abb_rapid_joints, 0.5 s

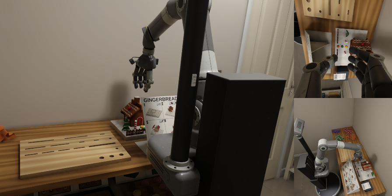R joints -11 15 -10 99 -15 70 -27, 608 30 298, 13 2 -99, 98 14 13, 31, tips 0 -28 176, 30 27 178, 0 26 178, -30 27 178. Torso joints 803. Base. Camera -630 497 594, 90 -36 -26, -35 -93 7
MoveAbsJ [-11.3,15.1,-10.1,98.6,-15.3,69.7,-27.3], vmax, fine, tool0;
g_MoveTo 31.4;
Set_thumb [0.0,-28.4,176.3];
Set_index [30.3,26.6,178.3];
Set_middle [0.0,26.4,178.1];
Set_ring [-30.3,26.6,178.4];
Set_torso [803.5];
Set_base [0.0,0.0,0.0];

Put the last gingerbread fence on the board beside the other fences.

MoveAbsJ [-15.4,13.4,-8.5,94.5,-19.4,76.9,-23.3], vmax, fine, tool0;
g_MoveTo 60.5;
Set_thumb [0.0,-43.2,176.3];
Set_index [30.3,40.5,178.3];
Set_middle [0.0,40.4,178.1];
Set_ring [-30.3,40.5,178.4];
